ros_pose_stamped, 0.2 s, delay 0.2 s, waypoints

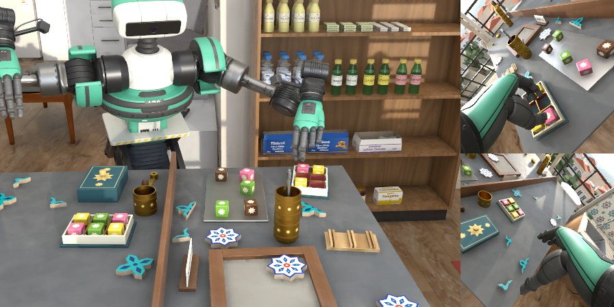R 445 -396 230, 0 0 -100, 100 0 0, 96, tips 15 -12 123, 21 106 124, 4 106 125, -13 107 122, -28 104 102. L 634 278 81, 0 0 -100, -83 56 0, 34, tips 15 -22 125, 24 -71 125, 6 -71 125, -10 -40 61, -22 -39 55. Base. Camera 1724 -333 602, -86 33 -39, 35 93 0
right_pose: {position: {x: 0.4447, y: -0.3957, z: 0.2295}, orientation: {x: -0.707, y: -0.707, z: 0.000, w: 0.000}}
right_gripper: {position: 0.0960}
right_thumb: {thumb_x: 0.0150, thumb_y: -0.0120, thumb_z: 0.1231}
right_index: {index_x: 0.0211, index_y: 0.1056, index_z: 0.1242}
right_middle: {middle_x: 0.0040, middle_y: 0.1063, middle_z: 0.1253}
right_ring: {ring_x: -0.0125, ring_y: 0.1067, ring_z: 0.1216}
right_little: {little_x: -0.0281, little_y: 0.1044, little_z: 0.1022}
left_pose: {position: {x: 0.6343, y: 0.2785, z: 0.0811}, orientation: {x: 0.466, y: -0.885, z: 0.001, w: 0.002}}
left_gripper: {position: 0.0335}
left_thumb: {thumb_x: 0.0145, thumb_y: -0.0222, thumb_z: 0.1247}
left_index: {index_x: 0.0238, index_y: -0.0707, index_z: 0.1255}
left_middle: {middle_x: 0.0064, middle_y: -0.0708, middle_z: 0.1249}
left_ring: {ring_x: -0.0099, ring_y: -0.0401, ring_z: 0.0611}
left_little: {little_x: -0.0216, little_y: -0.0391, little_z: 0.0552}
base: {forward: 0.0000, left: 0.0000, turn_left: 0.000}

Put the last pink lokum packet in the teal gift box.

right_pose: {position: {x: 0.4440, y: -0.3960, z: 0.2289}, orientation: {x: -0.707, y: -0.707, z: 0.000, w: 0.000}}
left_pose: {position: {x: 0.6046, y: 0.1721, z: 0.0911}, orientation: {x: 0.355, y: -0.935, z: 0.001, w: 0.000}}
left_gripper: {position: 0.0328}
left_thumb: {thumb_x: 0.0154, thumb_y: -0.0230, thumb_z: 0.1239}
left_index: {index_x: 0.0238, index_y: -0.0702, index_z: 0.1255}
left_middle: {middle_x: 0.0063, middle_y: -0.0709, middle_z: 0.1248}
left_ring: {ring_x: -0.0099, ring_y: -0.0405, ring_z: 0.0648}
left_little: {little_x: -0.0215, little_y: -0.0395, little_z: 0.0585}
base: {forward: 0.0008, left: 0.0000, turn_left: 0.000}
